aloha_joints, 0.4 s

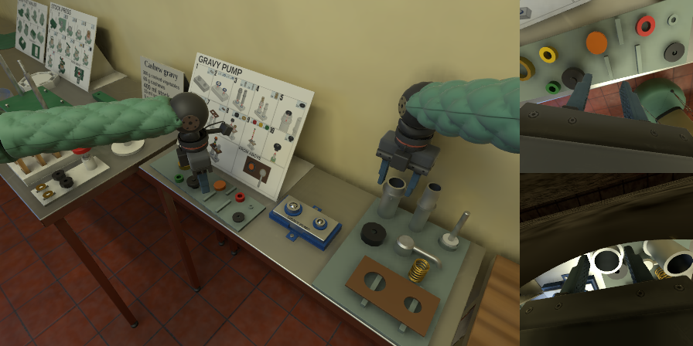R joints -55 135 25 77 126 -62 40, 874 -578 111, 0 0 -100, -51 -86 0, 54. L joints 87 13 -91 77 87 -87 4, 866 -108 68, 0 0 -100, -87 -49 0, 44. Torso joints 592. Base. Camera 310 -368 637, 72 14 -68, 16 -99 -3
[1.514, 0.230, -1.592, 1.352, 1.514, -1.516, 0.062, 0.40, -0.958, 2.353, 0.444, 1.346, 2.193, -1.089, 0.692, 0.49, 0.592, 0.000, 0.000, 0.000]

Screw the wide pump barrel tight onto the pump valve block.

[1.514, 0.230, -1.592, 1.352, 1.514, -1.516, 0.062, 0.40, -0.959, 2.353, 0.446, 1.344, 2.195, -1.091, 0.690, 0.31, 0.592, 0.000, 0.000, 0.000]
